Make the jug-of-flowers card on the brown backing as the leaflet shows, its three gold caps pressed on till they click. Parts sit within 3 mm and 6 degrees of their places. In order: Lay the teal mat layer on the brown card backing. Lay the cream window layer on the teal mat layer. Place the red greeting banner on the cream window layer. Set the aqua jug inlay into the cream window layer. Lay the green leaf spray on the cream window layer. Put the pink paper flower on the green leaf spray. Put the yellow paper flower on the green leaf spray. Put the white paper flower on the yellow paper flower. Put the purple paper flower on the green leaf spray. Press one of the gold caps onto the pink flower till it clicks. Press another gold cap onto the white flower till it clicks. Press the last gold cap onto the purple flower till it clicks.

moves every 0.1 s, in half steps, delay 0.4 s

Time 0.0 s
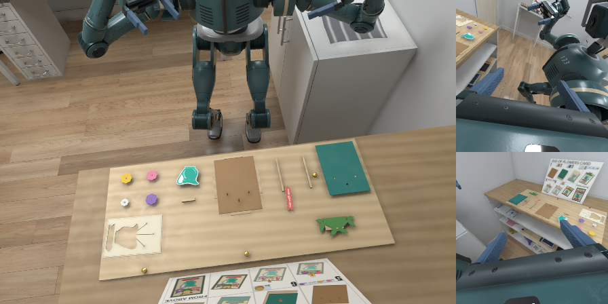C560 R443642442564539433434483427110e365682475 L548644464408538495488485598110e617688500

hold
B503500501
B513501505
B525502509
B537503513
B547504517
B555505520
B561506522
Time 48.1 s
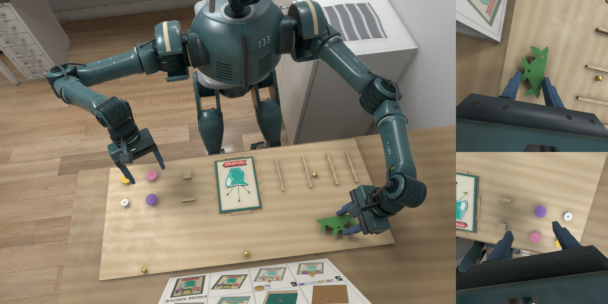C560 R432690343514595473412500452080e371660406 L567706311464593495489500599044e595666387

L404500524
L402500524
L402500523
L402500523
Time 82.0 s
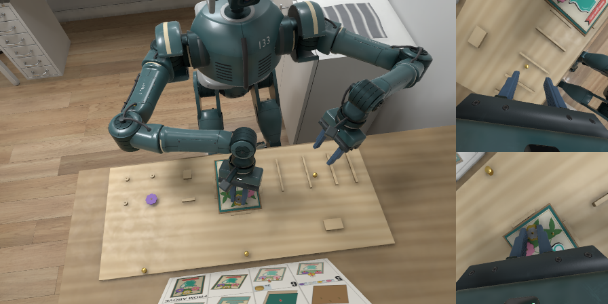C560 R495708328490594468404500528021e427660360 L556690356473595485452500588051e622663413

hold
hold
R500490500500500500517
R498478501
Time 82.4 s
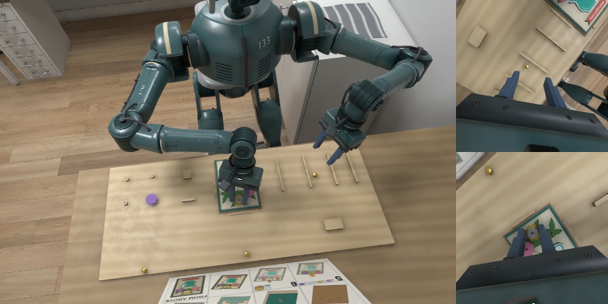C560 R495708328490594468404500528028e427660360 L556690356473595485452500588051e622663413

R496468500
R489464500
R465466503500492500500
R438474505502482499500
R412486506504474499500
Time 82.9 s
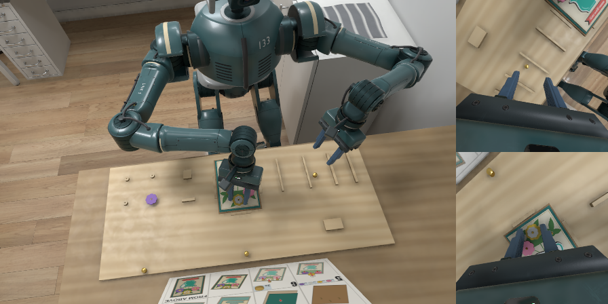C560 R495706328490594468404500528038e427659360 L556690356473595485452500588051e622663413

R400496506503470501500
R393500506503468501500
R393500506502466499500
R393500506502466499500e403508576
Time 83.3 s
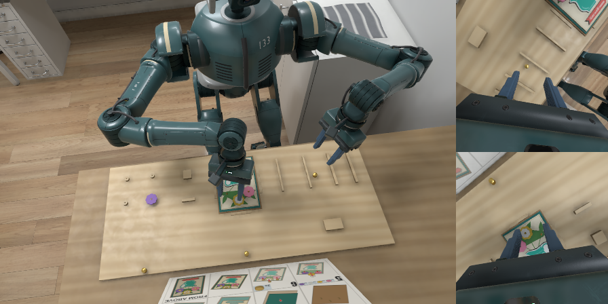C560 R490699328492594468403500524045e419656362 L556690356473595485452500588051e622663413

R393500506500466500500e412504583
R394500508500468500500
R396502508500468500500
R406506506498466501500
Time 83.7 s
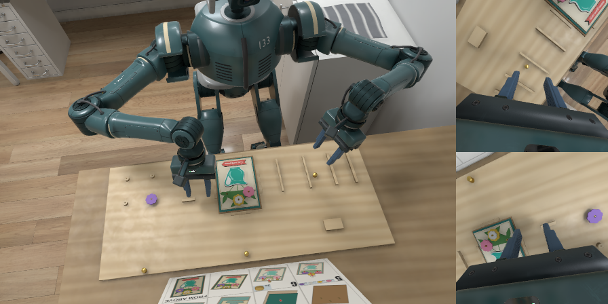C560 R468698330499595469400500501045e395658374 L556690356473595485452500588051e622663413

R422512504498466501500
R449518502498472501500
R475524501498480501500 L500500500
R492518501500488500500
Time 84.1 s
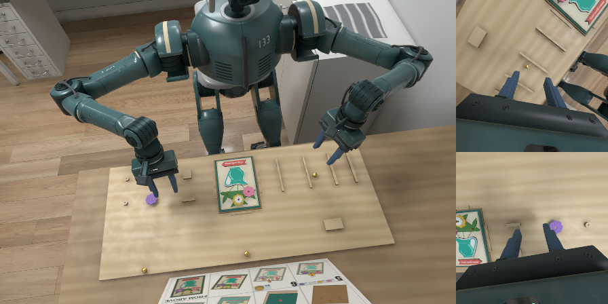C560 R444698332508595470403501477045e378660393 L556690356473595485452500588051e622663413

R498508501
R500502500
hold
hold
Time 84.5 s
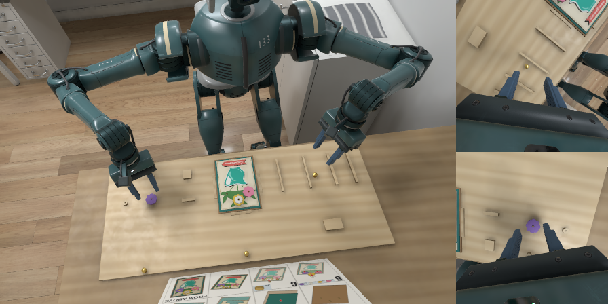C560 R429702333515595471411500454045e372662404 L556690356473595485452500588051e622663413

R503506497
R504514494498500501500
R503520492
R504522494
R504520494
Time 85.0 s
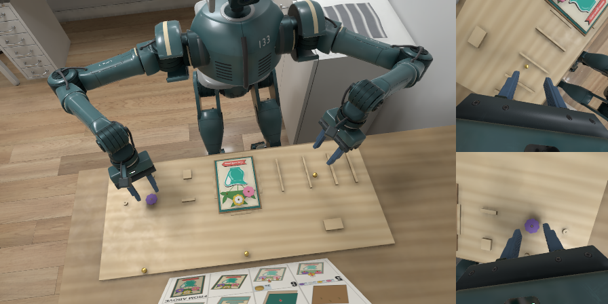C560 R429703333516595472412500452045e372662405 L556690356473595485452500588051e622663413

R504518494
R503512497
R501508497
hold
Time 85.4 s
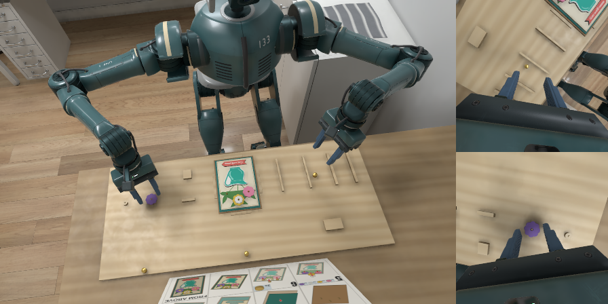C560 R430706332515594471412500452045e372663404 L556690356473595485452500588051e622663413

hold
hold
hold
hold
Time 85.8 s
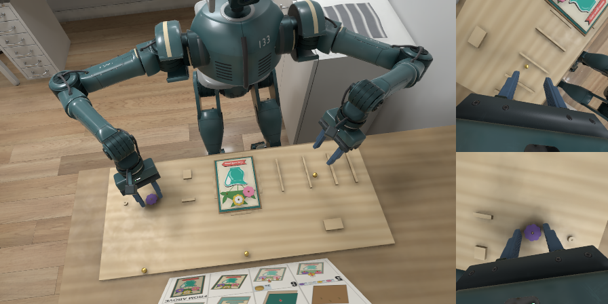C560 R431710331515595471412500452045e373663403 L556690356473595485452500588051e622663413

hold
R500498500
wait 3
R500500500500500500476
hold
hold
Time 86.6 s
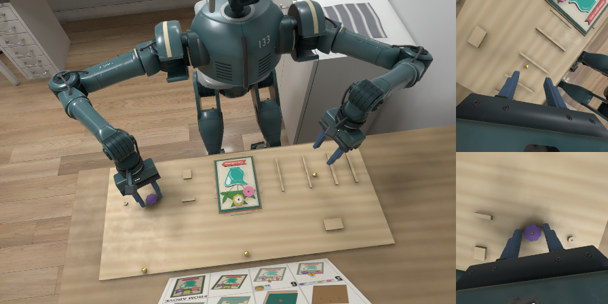C560 R430710331515594471412499452045e373663403 L556690356473595485452500588051e622663413

hold
hold
hold
hold
hold
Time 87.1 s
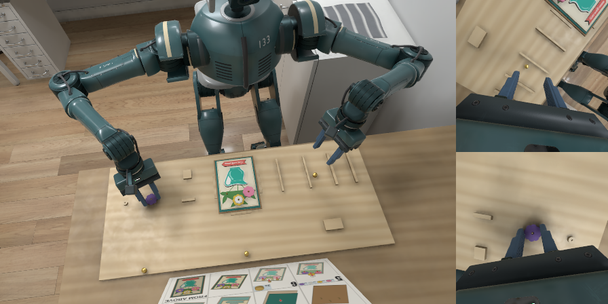C560 R431710331515594471412499452032e373663403 L556690356473595485452500588051e622663413

R500490500
R500478500
R502468499
R509462501
R532462505
R562468511
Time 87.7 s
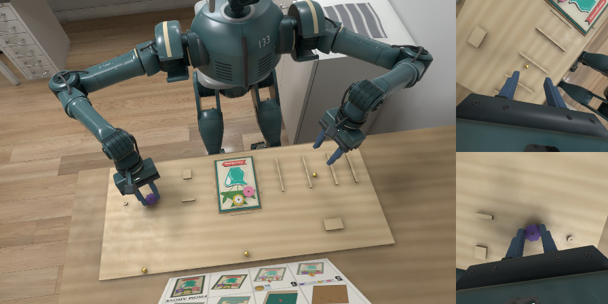C560 R430708331515594471412499452031e373663403 L556690356473595485452500588051e622663413

R587480514e530486450
R603492516
R609500516
R610502518
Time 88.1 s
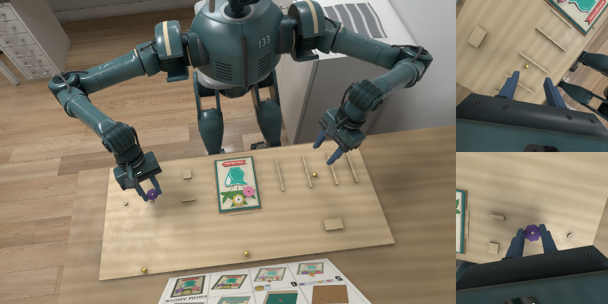C560 R435701331515594471412500452031e374662400 L556690356473595485452500588051e622663413

R610500518
R607502517
R596510515
R578518513
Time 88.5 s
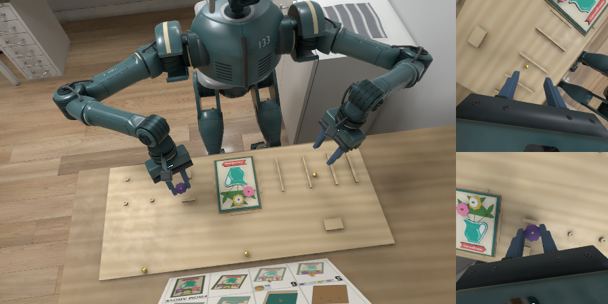C560 R458699334515594471412499452031e383660387 L556690356473595485452500588051e622663413

R548526507e532502477
R520528503
R504518500
R500508500500498500500
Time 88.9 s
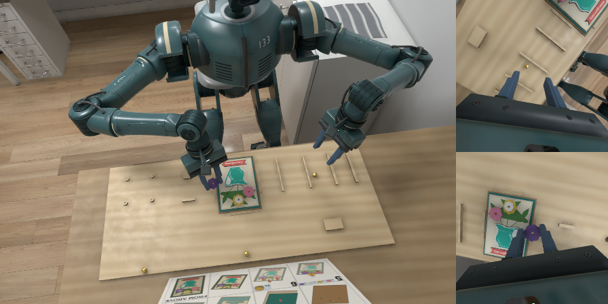C560 R480700338515594471412499452031e398659372 L556690356473595485452500588051e622663413

hold
R500502500
hold
hold
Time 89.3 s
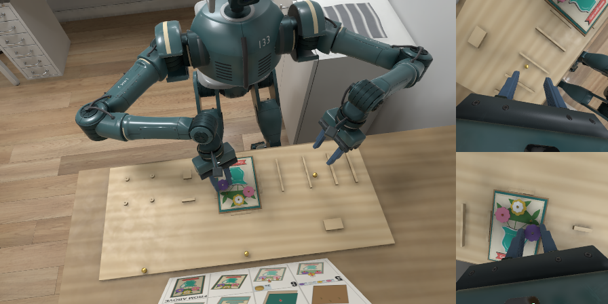C560 R485705338515594471412499452031e403660369 L556690356473595485452500588051e622663413

hold
R505502492
R511502483
R511504479500502500500
R512506481
R508506486
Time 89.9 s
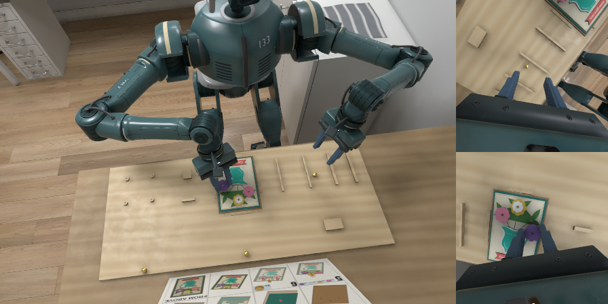C560 R485705338515594471412499452031e403660369 L556690356473595485452500588051e622663413

R505504492
R502504495
R501506497
R500508500
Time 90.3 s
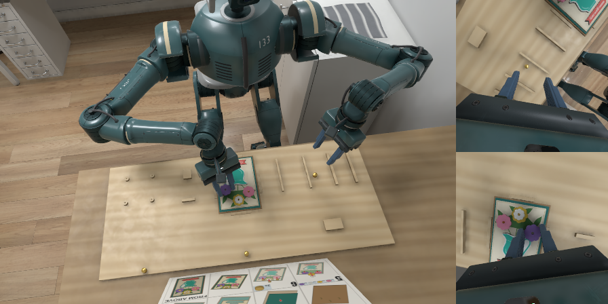C560 R487706335515594471412499452031e406661367 L556690356473595485452500588051e622663413

R500510500
R500508500
R500506500
hold
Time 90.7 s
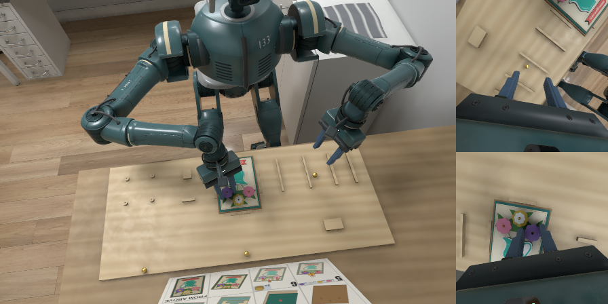C560 R488707333515594471412499452031e407661367 L556690356473595485452500588051e622663413

hold
hold
R500500500502500499510
R500500500502500499507
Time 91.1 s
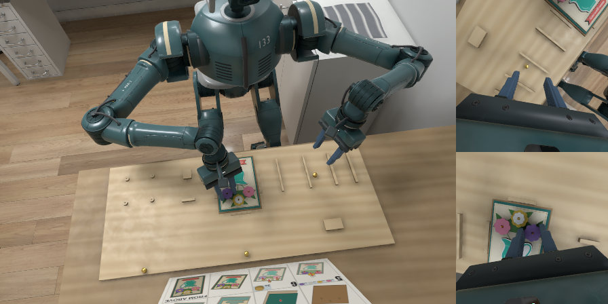C560 R488709333515594471412499452031e407662367 L556690356473595485452500588051e622663413

R500498500500500500500
hold
hold
hold
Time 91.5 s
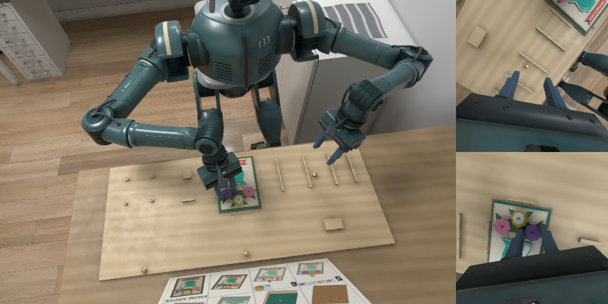C560 R488709333515595471412500452038e406662367 L556690356473595485452500588051e622663413

R500490500 L499500496500500500473
R500478500 L499500492
R500468500 L500502489501500502500
R498462501 L499504487
R496446501 L499508485
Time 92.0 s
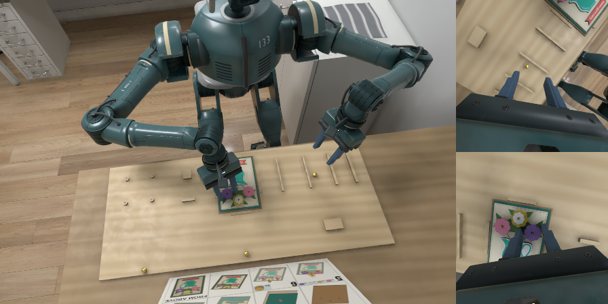C560 R488709333515594471412500452038e406662367 L556690356473595485452500588051e622663413

R487432501500502500500 L499514485
R460438507500504500500 L498516490498500501500
R427452511500506500500 L499518492
R407474514501506502500 L498520494
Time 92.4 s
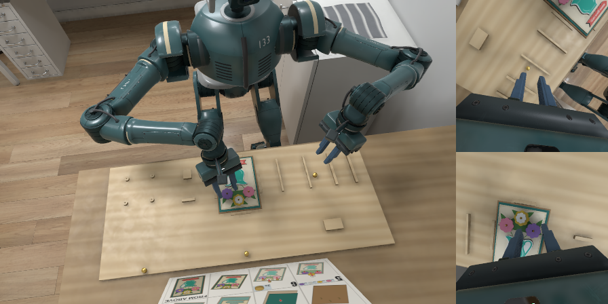C560 R488702333515594471412500452038e407659367 L556691354472595485452500588024e621663412

R401492516503504501500 L499520496
R399500517502504499500e425508567 L499520498501500502500
R397502516501506502500e424504576 L501520497
R397502516501506502500 L501520497
